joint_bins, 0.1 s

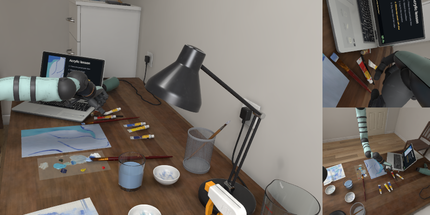R joints 31 15 84 -58 -42 -41, 555 -112 62, 54 -28 -79, 51 86 5, 9, tips 15 30 109, 22 63 110, 5 43 74, -11 40 66, -27 37 60. Torso joints 285. Base. Camera -164 -1015 547, 72 59 -36, 66 -74 11

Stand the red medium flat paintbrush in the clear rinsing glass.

126 134 116 128 126 131 22 128 128 128 128 128 128 128 128 128 128 128 128 128 128 128 128 128 128 128
